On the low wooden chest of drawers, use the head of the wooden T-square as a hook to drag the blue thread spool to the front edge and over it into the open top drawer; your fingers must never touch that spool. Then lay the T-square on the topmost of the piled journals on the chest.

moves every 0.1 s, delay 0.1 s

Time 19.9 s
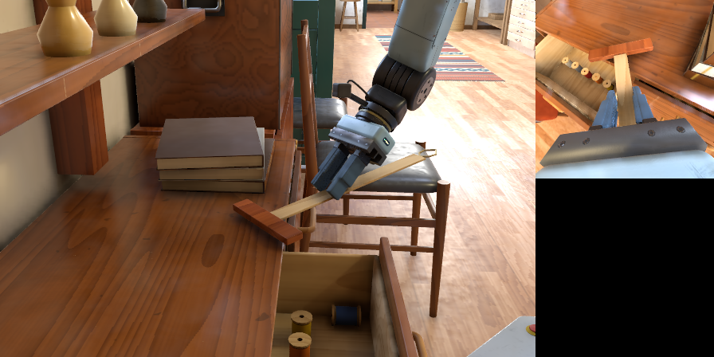C521 R521585468441570459443500582029e585442461

R482463513499500501500
R477463519499500502500
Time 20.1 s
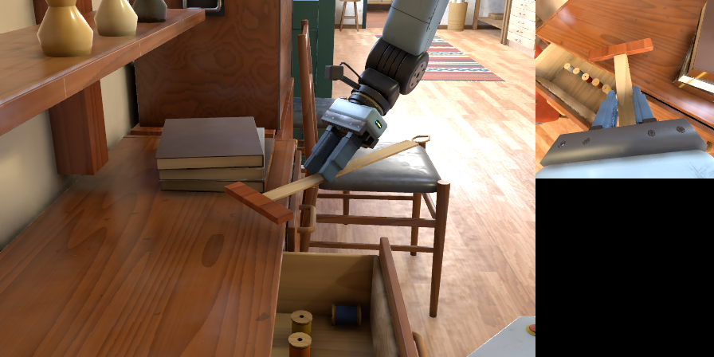C521 R518580470441569459443500582029e586439463

R473468526499500502500
R471477531499499502500
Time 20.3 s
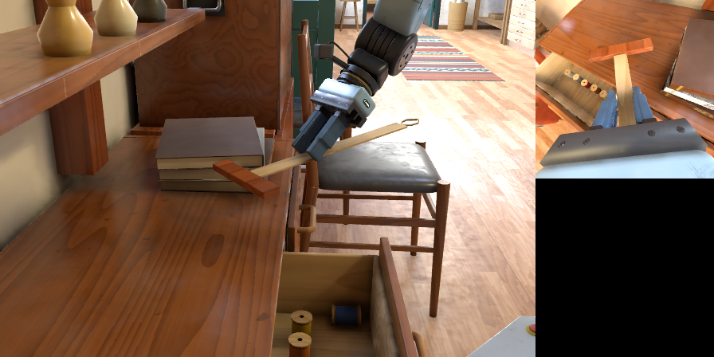C521 R513572474440568459443500582029e588433469

R470487535499499502500e485503524
R469495538498499502500e479511521
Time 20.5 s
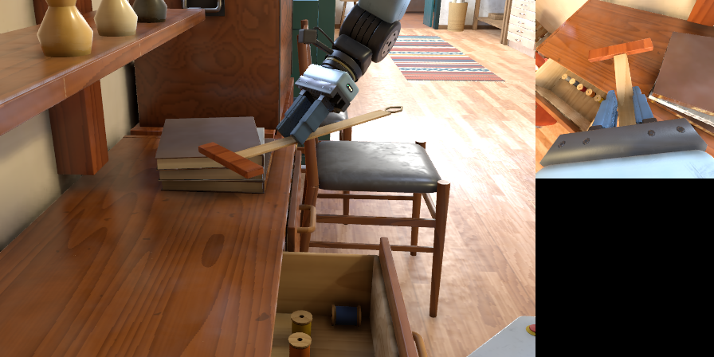C521 R504568484439567457442499582029e586432478

R469499539e476514522
R469500541499499502500e476515524
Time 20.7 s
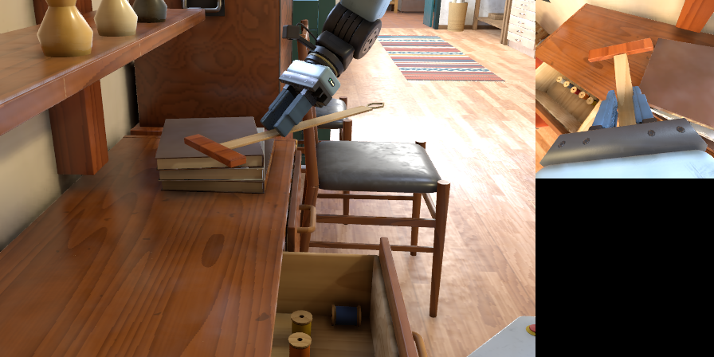C521 R499568490439566456442500581029e583433480

R469500539499499502500e477516523
R469500540499499502500e478517523
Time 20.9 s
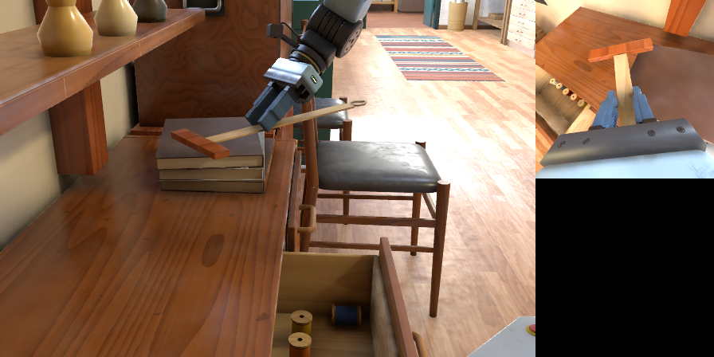C521 R492568499439565455441500581029e578436485

R470501539e479518523
R473500537499499502500e481517522
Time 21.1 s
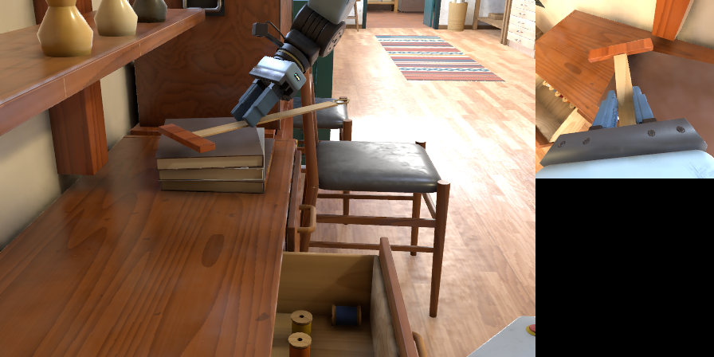C521 R486569507438564454440500580029e573440490

R475500532
R480502526
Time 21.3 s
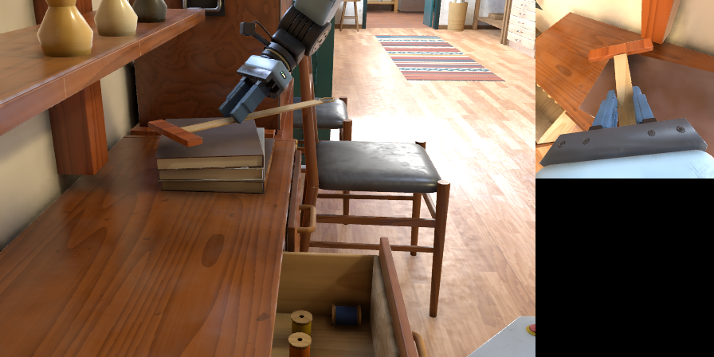C521 R480569515438563453440500580029e569444495

R485505520499500501500
R491509512499500502500
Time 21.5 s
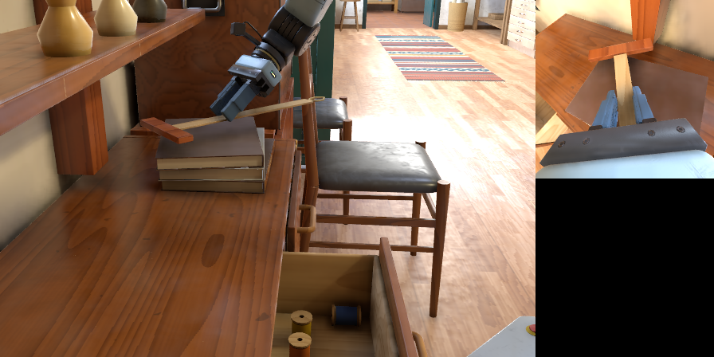C521 R475570520438563453439500580029e566447499

R495512507
R498512502e491513500
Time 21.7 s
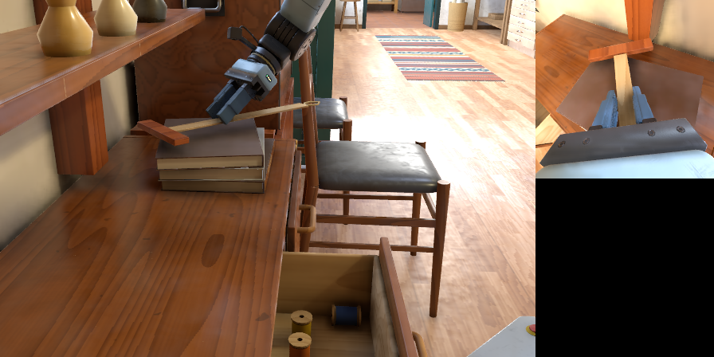C521 R474573522437562452439500579029e563450502

R500510501500500501500
R501506499
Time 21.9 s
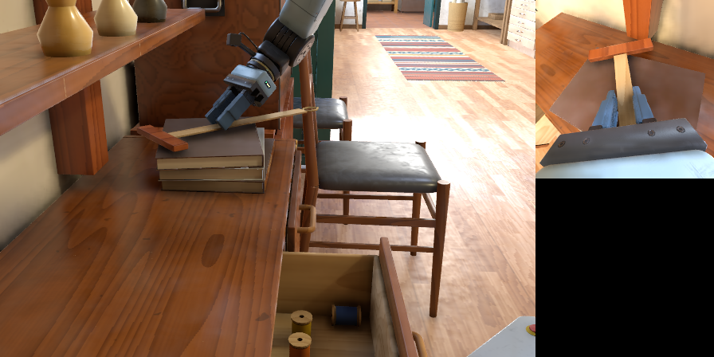C521 R473576523437561452439500579029e561453502

hold
hold
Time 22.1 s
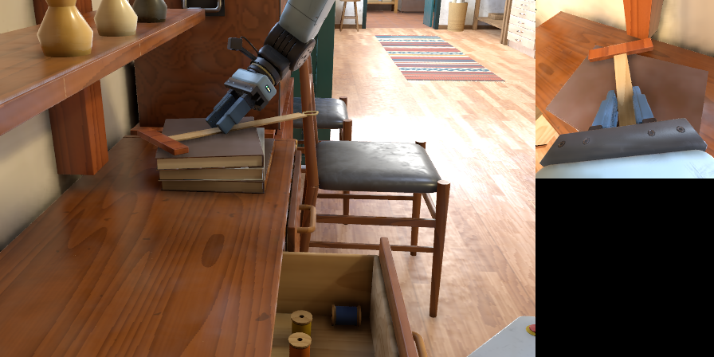C521 R473577523437561452439499580029e560454502

R500498500
hold
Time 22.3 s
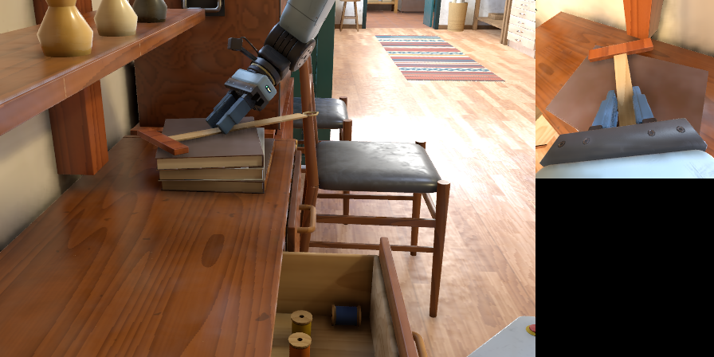C521 R473577523437561452439499580029e560454502

hold
R500498499500500500519
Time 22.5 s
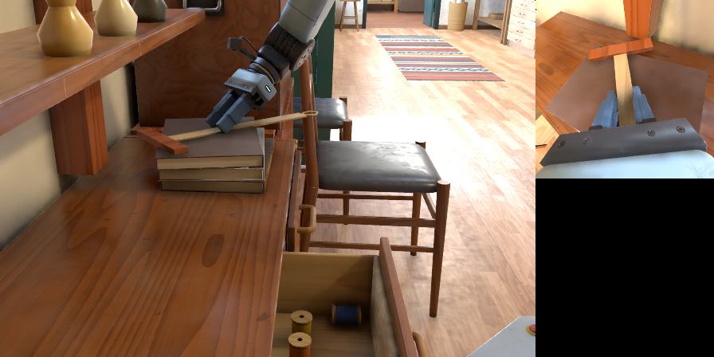C521 R473577523437561452439499579029e560454502

hold
hold
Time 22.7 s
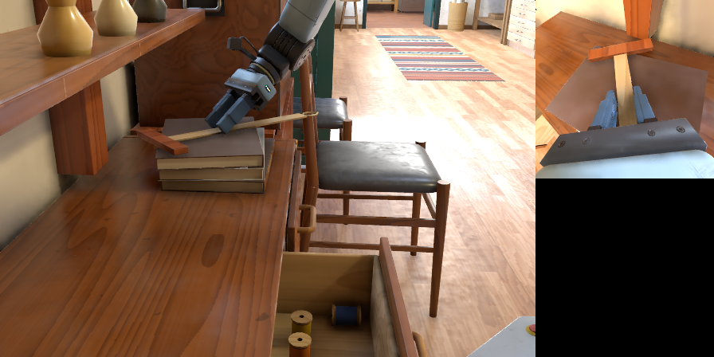C521 R473577522437561452439499579041e560454502

R501499500
hold
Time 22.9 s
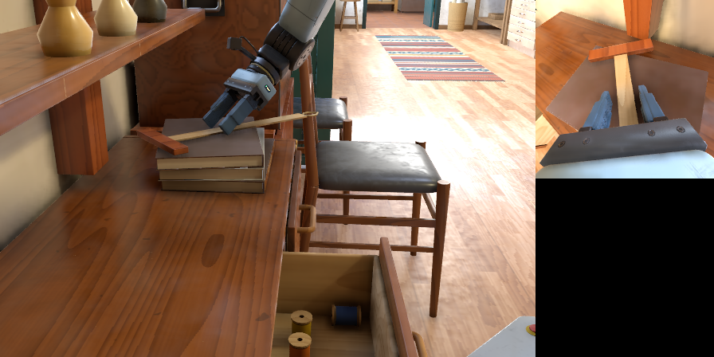C521 R473577522437561452439499579048e560454502

hold
R501495500500500500540
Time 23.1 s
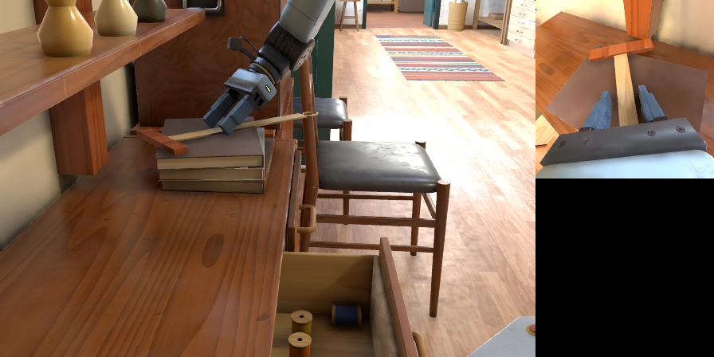C521 R473577523437561452439499579048e560454502

R502489501500500500540
R506482502500500500540
